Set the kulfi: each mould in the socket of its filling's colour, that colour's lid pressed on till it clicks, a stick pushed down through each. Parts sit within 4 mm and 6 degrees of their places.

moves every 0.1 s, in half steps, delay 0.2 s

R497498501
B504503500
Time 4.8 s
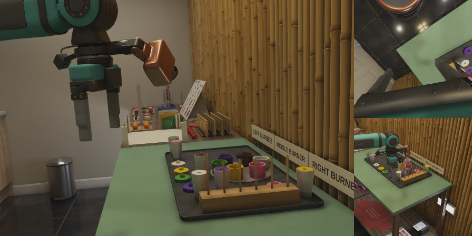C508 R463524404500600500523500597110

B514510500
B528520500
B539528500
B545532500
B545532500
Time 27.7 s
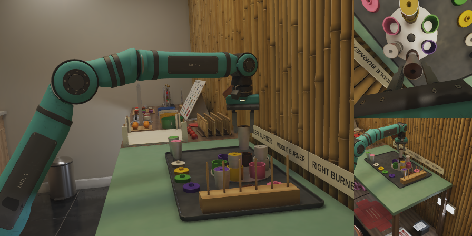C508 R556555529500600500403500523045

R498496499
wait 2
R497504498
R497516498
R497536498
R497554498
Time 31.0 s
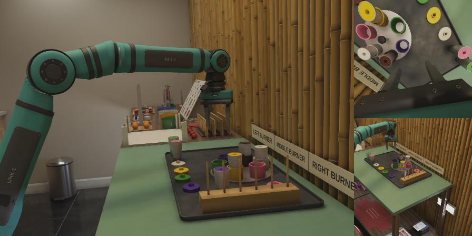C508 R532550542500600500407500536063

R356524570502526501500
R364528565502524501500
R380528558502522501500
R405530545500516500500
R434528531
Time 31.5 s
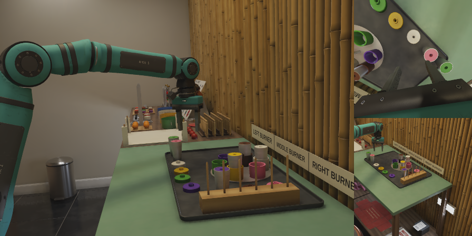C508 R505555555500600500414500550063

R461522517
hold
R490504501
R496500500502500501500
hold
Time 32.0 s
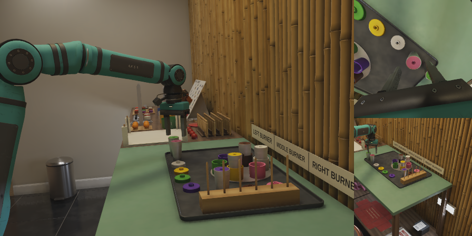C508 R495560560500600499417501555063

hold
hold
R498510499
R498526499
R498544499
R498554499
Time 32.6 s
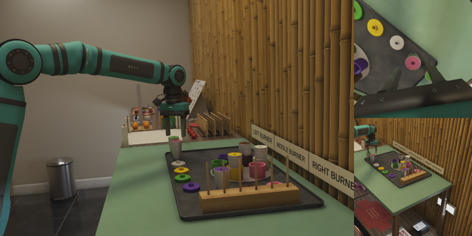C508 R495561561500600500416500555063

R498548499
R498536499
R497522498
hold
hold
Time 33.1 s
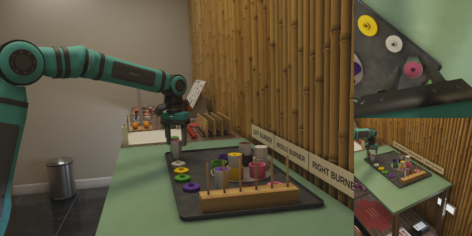C508 R495570561500600500416500555063

R498498499500500500477
hold
hold
hold
R498494499
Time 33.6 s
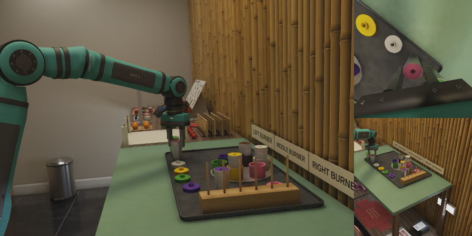C508 R495571561500600500416500555045

R499480497
R505460491
R522434473
R546416452
R572418426
R591430409
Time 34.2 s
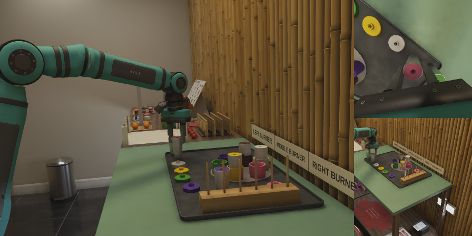C508 R496566559500600500416500555045

R605452396
R611466390
R612476389
R613480387
R613482387
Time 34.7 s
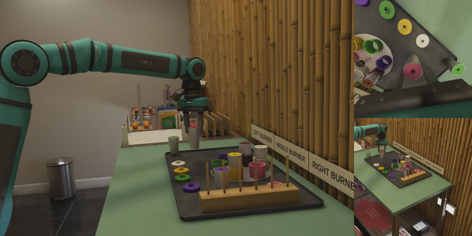C508 R514555542499600500416499555045

R613482387
R613484387
R613482387
R613486387
R612490389
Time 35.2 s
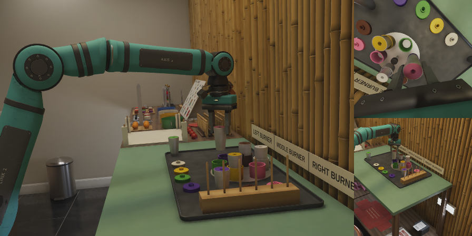C508 R536552521499600500416499555045

R601502399
R586512413
R561520438
R536522461
R516516479
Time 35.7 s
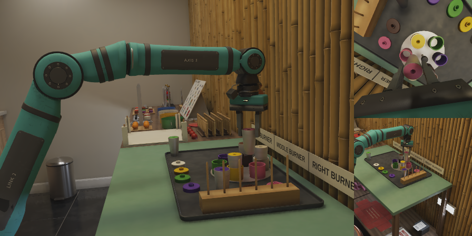C508 R555552503499600500416499555045

hold
hold
hold
hold
hold
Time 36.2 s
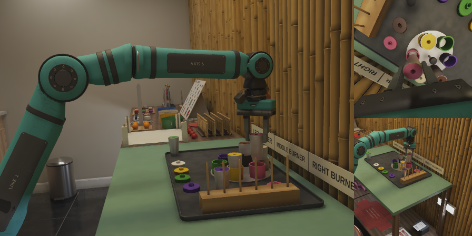C508 R559556499500600500416500555045

R497506498
R497518498
R496538500
R498554499
R498562499
R498562499
R497548498
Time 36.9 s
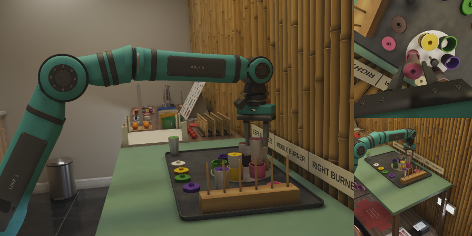C508 R559560499500600500416500555045

R497532498
R497516498
hold
hold
R498500499
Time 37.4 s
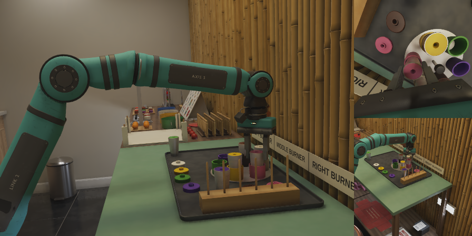C508 R559570498500600500416500555045

hold
hold
R498500499500500500518
hold
hold
hold
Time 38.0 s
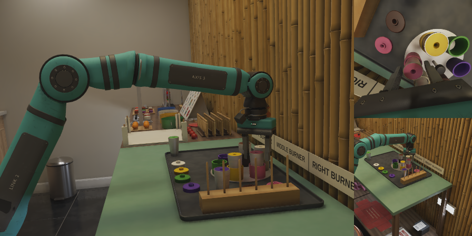C508 R559570498500600500416500555063

R497488498
R497474498
R489450491
R478422478
R456410456
R433416432
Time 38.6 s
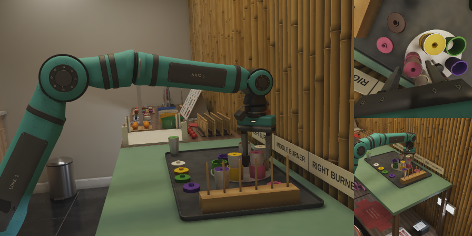C508 R559567498500600500416500555063

R412436413
R400464401
R395484397
R394500396
R401512402
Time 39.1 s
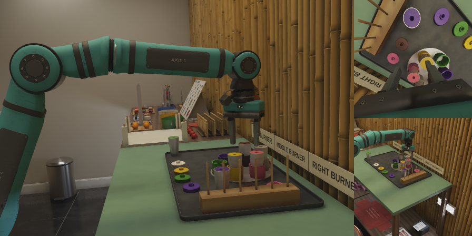C508 R546554485500600500416500555063

R412522416
R434528435
R458530457
R476524477
R488516489
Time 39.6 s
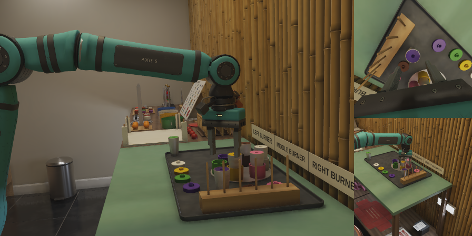C508 R529558468500600500416500555063

hold
hold
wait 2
R498510499
R498526499
R498544499
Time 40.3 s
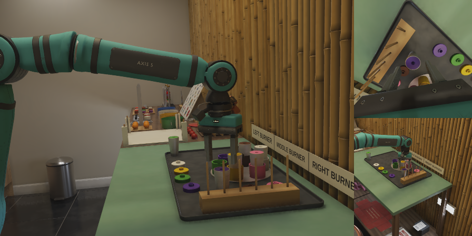C508 R527561466500600500416500555063

R498554499
R498550499
R498538499
R498522499
hold
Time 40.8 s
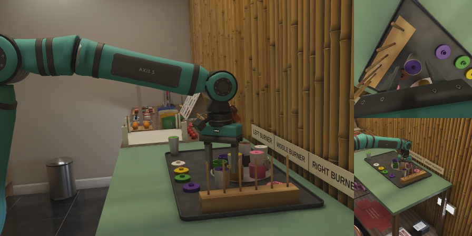C508 R527568466500600500416500555063

hold
R497500498501500498477
hold
hold
R498498499500500500500
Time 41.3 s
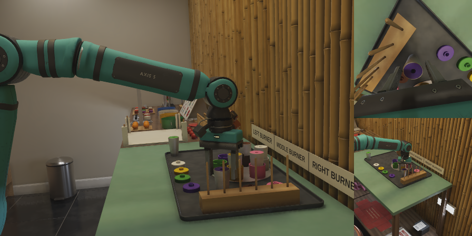C508 R527571466500600500416500555053

R498494499
R498482499
R497460501
R498424503
R501394514
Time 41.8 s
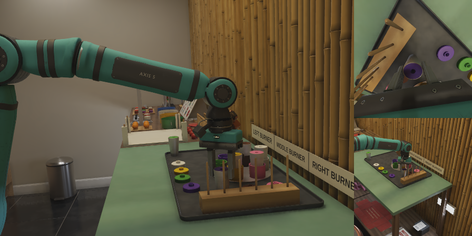C508 R527571466500600500416500555045

R506380542
R510386575
R517410608
R522436632
R525462643
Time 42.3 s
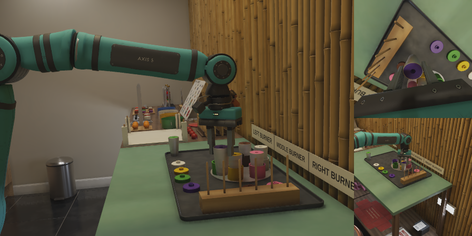C508 R528554471500600500417500555045

R525476650
R524484652
R524490652
R523502649
R524514645
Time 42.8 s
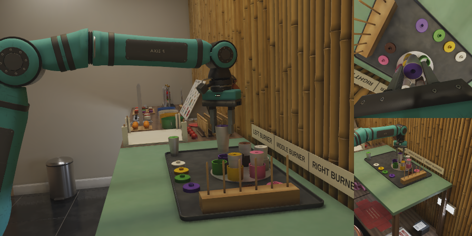C508 R533546497500600499417500555045

R519534624
R515546598
R508548562
R505540532
R499526513
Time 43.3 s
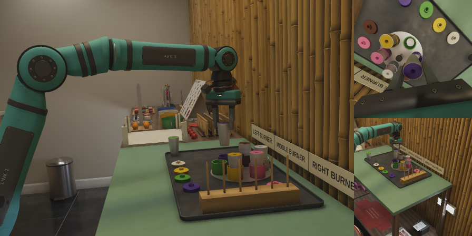C508 R538550523500600499417500555045

R498512503
hold
hold
hold
R498506499
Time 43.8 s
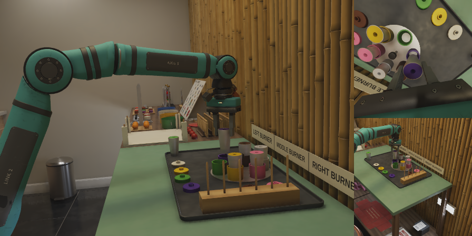C508 R538556528500600500417500555045

R498516499
R497538498
R497554498
R497562498
R498560499
R498548499
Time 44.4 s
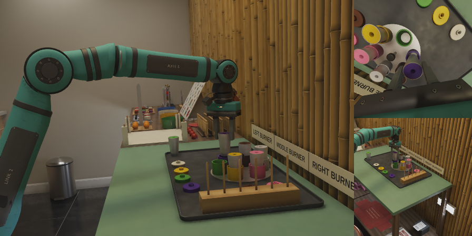C508 R538559528500600500416500555045

R498532499
R498518499
hold
hold
hold
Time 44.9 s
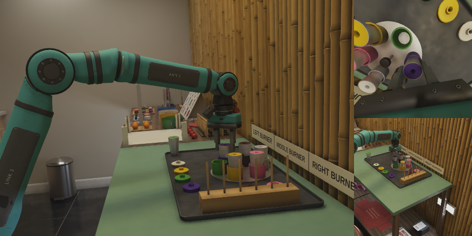C508 R538570528500600500416500555045

R497502498500500500518
hold
hold
hold
R498486499
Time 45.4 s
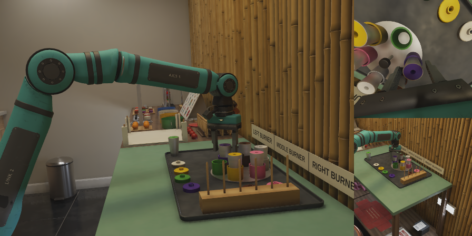C508 R538571528500600500416500555063

R498470499
R496440502
R493404505
R475386523
R452388548
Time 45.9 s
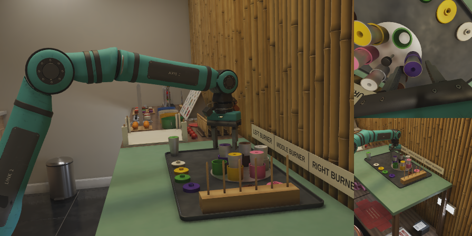C508 R538566528500600500416500555063

R424416577
R407452599
R396484609
R392504613
R391514615
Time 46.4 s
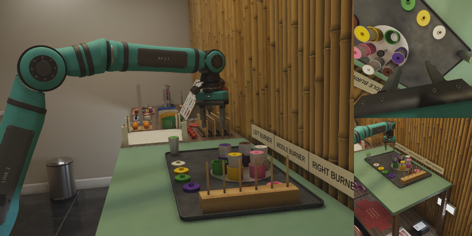C508 R528550539500600500416501555063

R391520615
R391524615
R391524615
R397526607
R409530595
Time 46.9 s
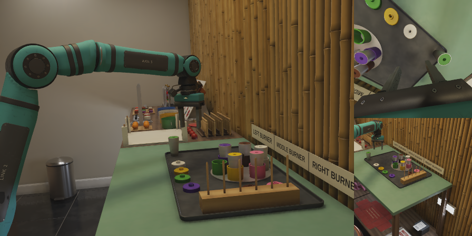C508 R508553561501600499417501555063

R427530576
R448530551
R469522531
hold
R493504505
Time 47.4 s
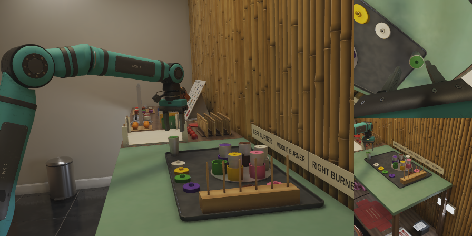C508 R493559577500600499417501555063

hold
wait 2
R498510499
R498526499
R498544499
R498554499
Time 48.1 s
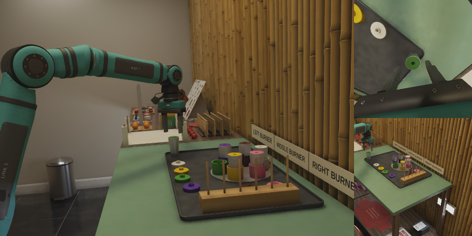C508 R492561578500600500416500555063

R498548499
R497538498
hold
R497508498
hold
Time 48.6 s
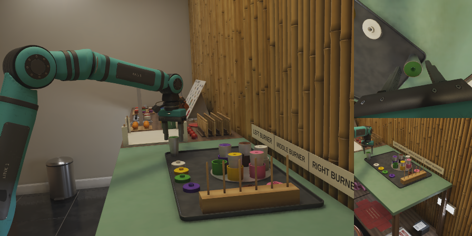C508 R492570579500600500416500555063

R498500499500500500477
R498498499
hold
hold
R499494497
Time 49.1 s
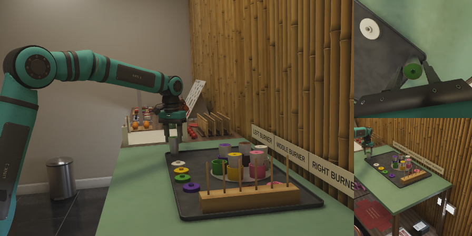C508 R492571578500600500416500555045

R501482494
R506466485
R521448459500496500500
R538436429500492500500
R555438400500488500500
R566446381500484500500
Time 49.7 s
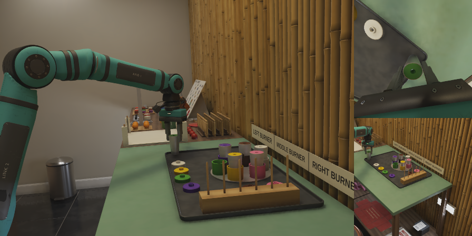C508 R493568577500600500416500555045

R571460372500480500500
R573468369500478500500
R573472367500478500500
R574474365498480499500
R576476366498480499500
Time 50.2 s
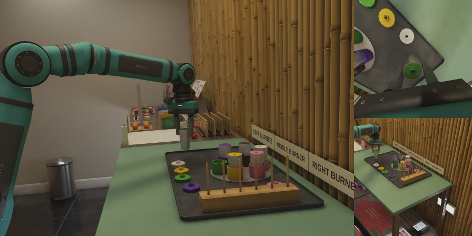C508 R505559556500600500411500546045

R576476366498480499500
R574478365500478500500
R573480369500478500500
R567488379500482500500
R557494396498484499500
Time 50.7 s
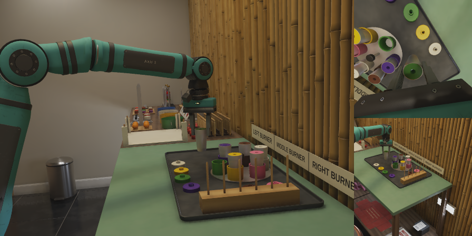C508 R519555531500600500406500533045

R542504423
R527508449
R513508473
hold
hold
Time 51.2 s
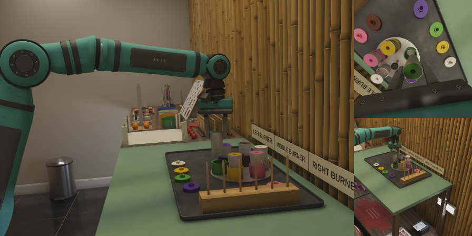C508 R530555513499600500403500524045

hold
hold
R497504498
R497516498
R497538498
R497554498
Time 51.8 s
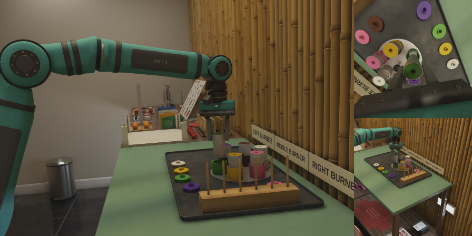C508 R531556511500600499403500523045

R498562499
R498560499
R498548499
R497534498
hold
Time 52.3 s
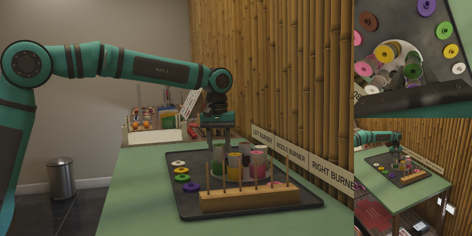C508 R531566511500600499403500523045

hold
R498500499
hold
hold
R498500499500500500518
hold
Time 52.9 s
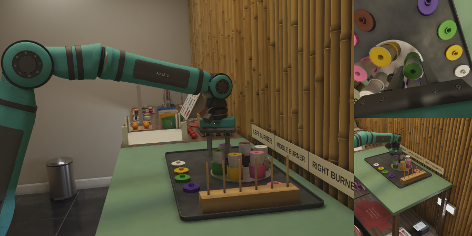C508 R531570511500600499403500523045

hold
hold
R498490499
R498476499
R496450500
R491418504
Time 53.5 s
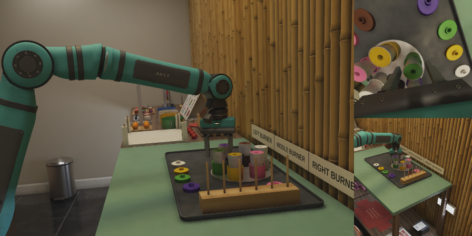C508 R531570511500600499403500523063

R473410519
R446424543500504500500
R421458566501508498468
R406496580500512500500
R400528586500514500500
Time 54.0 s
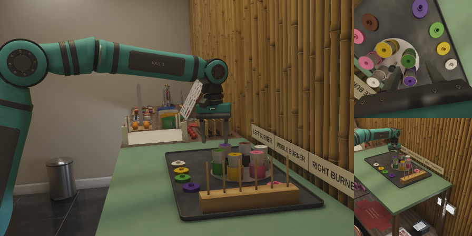C508 R527557515500600499403500524062

R400546583502514501500
R401558581502516501500
R404562579502516501500
R412562574500514500500
R425560563500512500500
